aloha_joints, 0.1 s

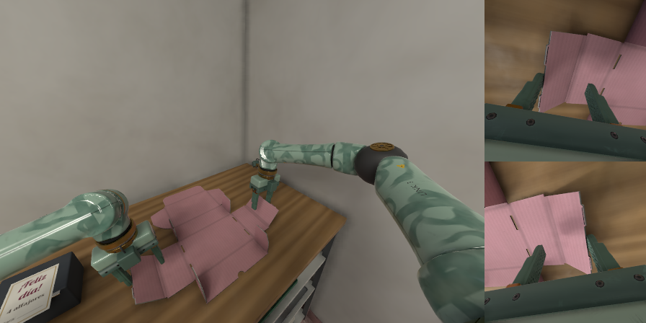R joints 109 49 -111 75 134 -91 39, 576 -344 59, -3 13 -99, 16 -98 -14, 65. L joints 92 24 -84 94 117 -103 110, 511 57 57, 0 -13 -99, 16 -98 13, 66. Torso joints 269. Base. Camera 176 -44 484, 79 -42 -44, -47 -88 0
[1.601, 0.421, -1.470, 1.633, 2.040, -1.798, 1.924, 0.60, 1.907, 0.852, -1.936, 1.303, 2.343, -1.586, 0.689, 0.59, 0.269, 0.000, 0.000, 0.000]

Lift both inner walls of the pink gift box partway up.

[1.640, 0.398, -1.421, 1.620, 2.085, -1.774, 1.921, 0.59, 1.954, 0.853, -1.905, 1.320, 2.459, -1.649, 0.727, 0.59, 0.268, 0.000, 0.000, 0.000]
